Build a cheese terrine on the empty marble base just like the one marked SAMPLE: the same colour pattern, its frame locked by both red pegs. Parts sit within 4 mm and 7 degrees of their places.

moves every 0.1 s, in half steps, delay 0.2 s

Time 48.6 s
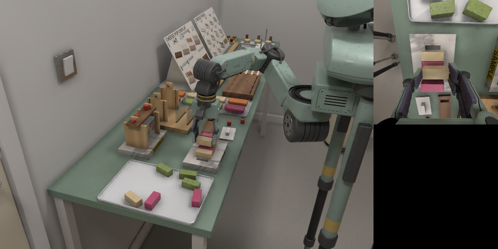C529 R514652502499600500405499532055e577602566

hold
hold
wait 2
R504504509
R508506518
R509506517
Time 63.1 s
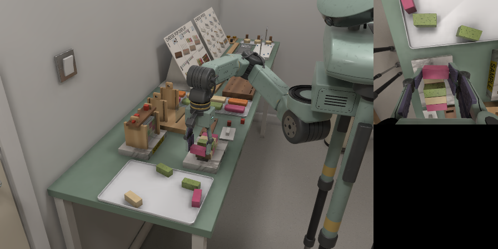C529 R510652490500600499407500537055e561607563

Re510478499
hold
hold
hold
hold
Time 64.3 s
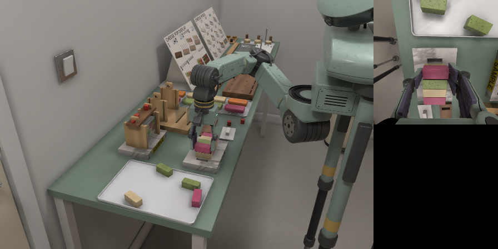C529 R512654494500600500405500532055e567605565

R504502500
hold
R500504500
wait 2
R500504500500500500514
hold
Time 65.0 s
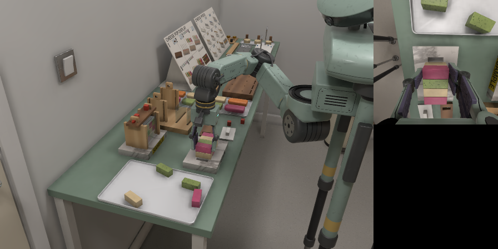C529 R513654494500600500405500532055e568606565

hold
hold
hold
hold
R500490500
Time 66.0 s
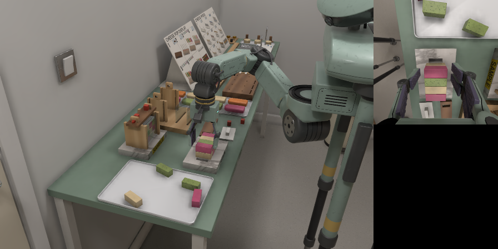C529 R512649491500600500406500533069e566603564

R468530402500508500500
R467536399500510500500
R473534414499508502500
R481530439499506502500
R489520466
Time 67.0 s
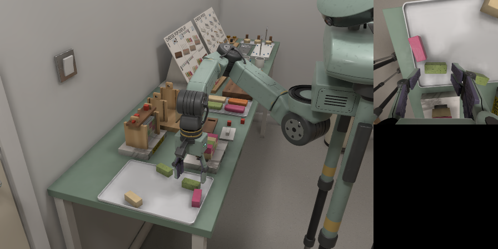C529 R501658458500600500409500542069e533595543

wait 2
R500514500
R500526500
R500530500
R500528500
R502518501
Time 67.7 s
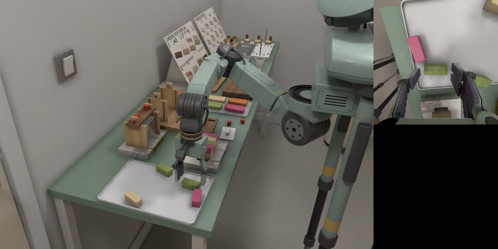C529 R501662459500600500409500542069e533597543

R500506500
hold
R500500500
R500500500499500502484
hold
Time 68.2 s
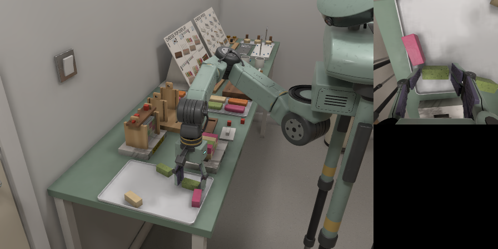C529 R501665459500600500409500542069e532598543

hold
hold
hold
hold
R500498500
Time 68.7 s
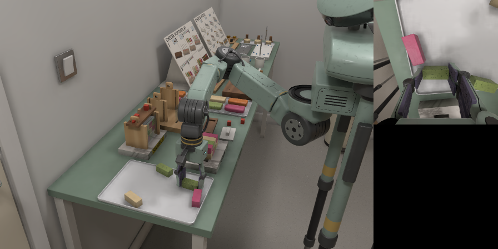C529 R501665459499600500409499542055e533598543

R500482500
R502464505
R509450528500498500500
R518446554501496498500
R524450575501496498500
R527458586500494500500
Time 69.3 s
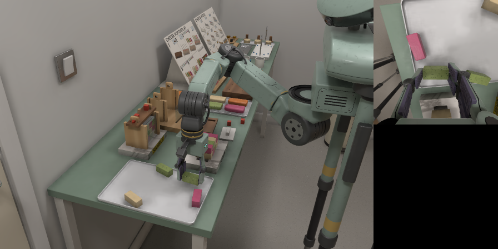C529 R503657463499600500409499542054e540595548

R529462592500494500500
R532466591501494498500
R532472595501494498500
R530482594501494498500
R530496594501494498500e595522530
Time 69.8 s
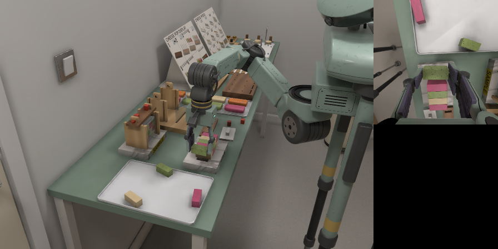C529 R511646486499600500407499537054e564598562

R529506592501494498500e600510522
R524508573e577510513
R516506550501498498500e548514508
R507504524
R502502508
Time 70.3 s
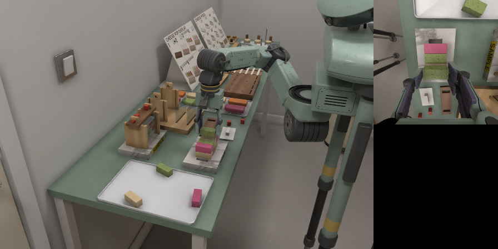C529 R518645509500600499406500533054e586603567

hold
hold
hold
hold
hold
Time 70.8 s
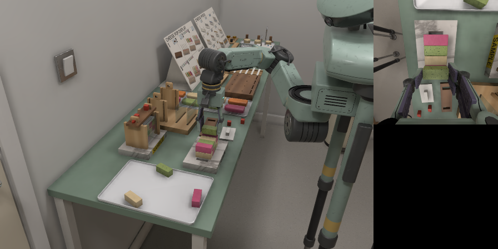C529 R518646511500600500405500532054e586604567

R501506503502500501500e507494499
R502512505e514484496
R503510504e515480494
R502506501e513478493
R500504500
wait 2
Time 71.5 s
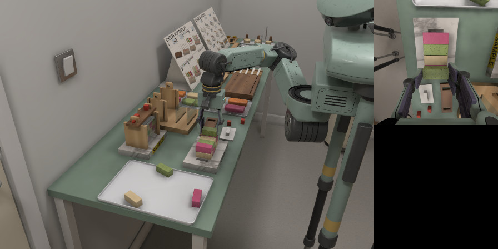C529 R519648511500600501405500532054e589600566

hold
R500502500500500500515
hold
hold
hold
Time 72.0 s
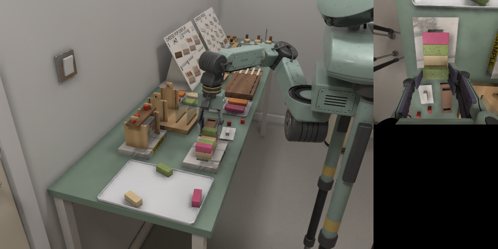C529 R519648511500600500405500532056e589600566

hold
hold
R500490500
R499472497500502500500
R495464476500514500500
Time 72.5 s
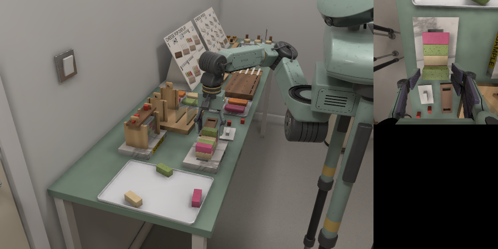C529 R519648511500600500405500532070e589600566

R487468440500534500500
R482486412500550500500e432448474
R481508402500558500500e406484480
R482522401498560499500e388516483
R482528401498558499500e387516476
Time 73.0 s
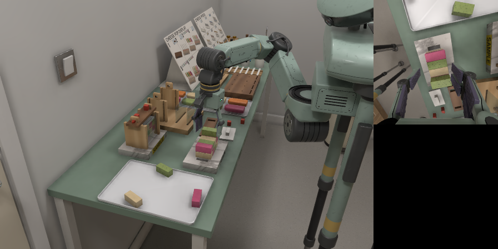C529 R515642495500600501421499562070e575590561

R482530401499558502500e391508465
R480530400499560502500e392510456
R481530402499558502500e398512450
R481530402499558502500e400516442
R482530401497558501500e401524436
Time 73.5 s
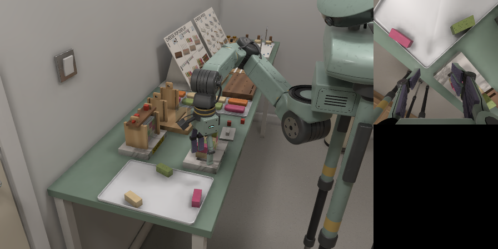C529 R510650468500600501465499594070e545593551

R480530404497558501500e411520430
R484526418499550502500e434502433
R489520441499536502500e459494450
R492512466499522502500
R496504486
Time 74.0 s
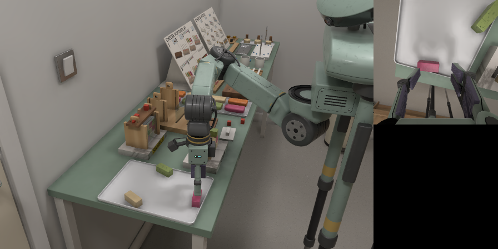C529 R506658445500600501511499599070e524595533

hold
R500500500
hold
hold
hold
hold
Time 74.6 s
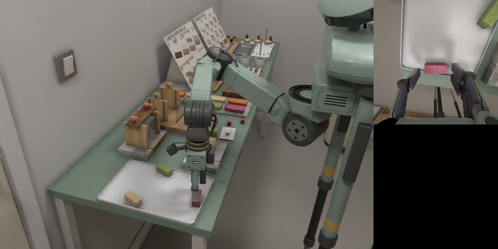C529 R506658443500600500515500599070e523594531

R500512500
R500526500
R500532500
R500530500
R501518498
hold
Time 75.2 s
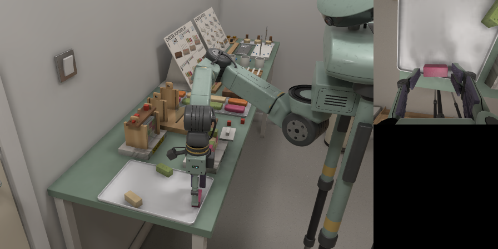C529 R506664443500600500515500599070e522597531

hold
hold
R499500502499500502484
hold
hold
hold
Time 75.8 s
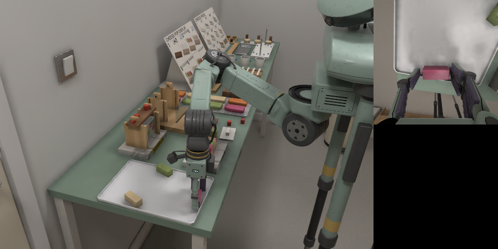C529 R506665443499600500515500599069e522597532

hold
hold
R500490500
R502474501
R503460523501484498500
R508454559500460500500
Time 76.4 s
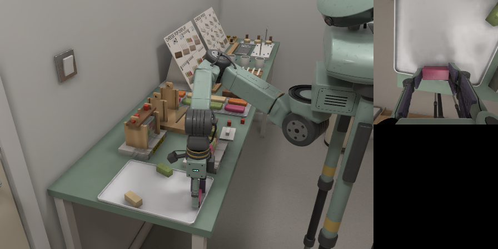C529 R506664443499600500515500599055e523596532

R513454587498442499500
R515458596500436500500e565538577
R515458600501432498500
R515458600501432498500e579522564
R516462603503430499500e594502562
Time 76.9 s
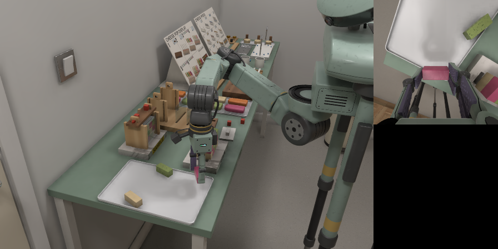C529 R508653459499600499477501597055e535600546

R516472603503430499500e603490553
R516486603503430499500e613486547
R516500607503428499500e616492539
R516508591501438498500e592506528
R510508568501454498500e568504517
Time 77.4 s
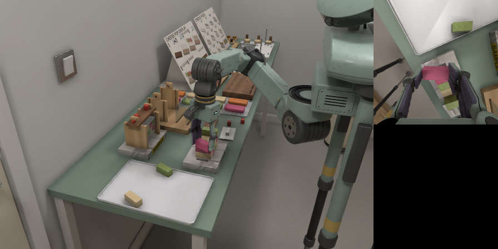C529 R513644490499600499419500559055e567602564

R505506540502472501500e543494506
R503502515e518494501
R500500504501498498500e503494499
Re497500501
hold
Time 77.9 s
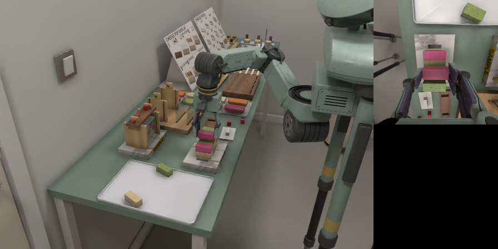C529 R515646502499600500405500532055e577602566

hold
hold
hold
R505504507
R508508514
R508508514
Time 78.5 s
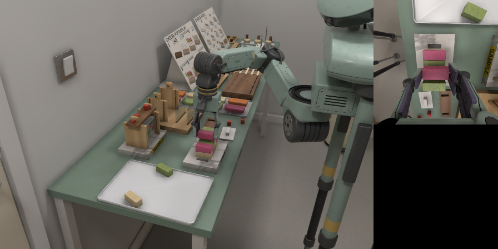C529 R515646503500600500405500532055e578602566

R504506509
R502504505
R503502502
hold
R501502498
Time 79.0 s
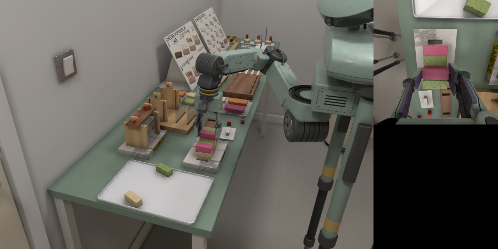C529 R516648505500600500405500532055e580604567

hold
hold
hold
R500500500500498500513
hold
hold
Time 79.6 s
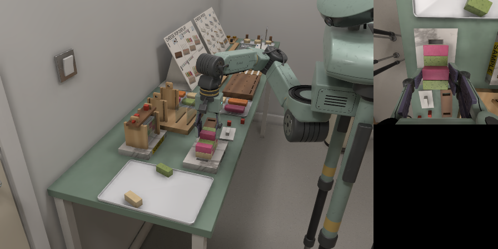C529 R517648505500600500405500532055e580604567

hold
hold
hold
R500490500
R498472499
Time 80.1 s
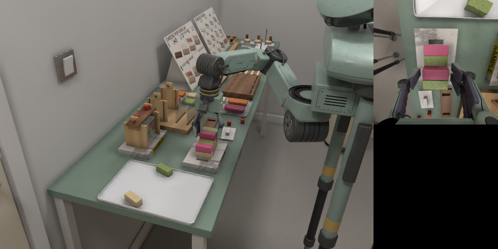C529 R517648505500600500405500532069e580604567

R483464481500504500500
R456468452500510500500
R434484429500514500500
R427504421500514500500
R427518421499514502500
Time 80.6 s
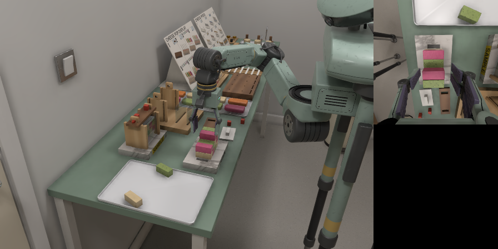C529 R510641499500600500407500536069e568596562

R427524421499516502500
R427524421499516502500e400504449
R427526421501514503500e398526448
R428528423501514503500
R427528421499516502500
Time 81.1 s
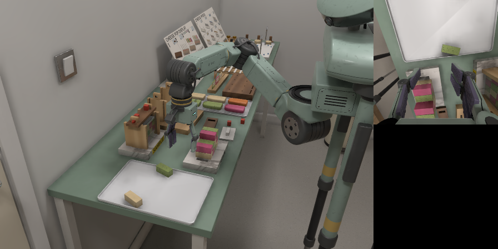C529 R493645479501600500412501548069e546593551

R426526420499516502500
R427526421499514502500
R426528420499514502500
R428528423501514503500
R438526431501514503500
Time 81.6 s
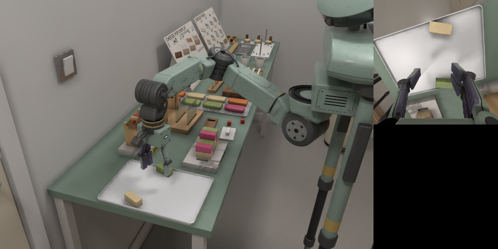C529 R471653455501600500420501560069e520597528

R454520451499510502500
R471514470499506502500
R488508489
hold
R499500502499500502500
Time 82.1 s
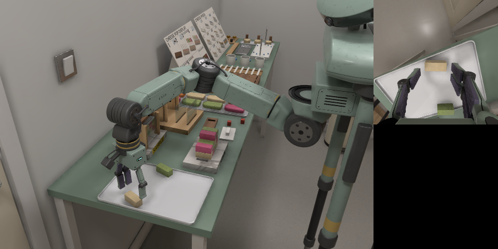C529 R459658442501600500426500567069e512599515

hold
hold
hold
hold
R500514500
R501528498
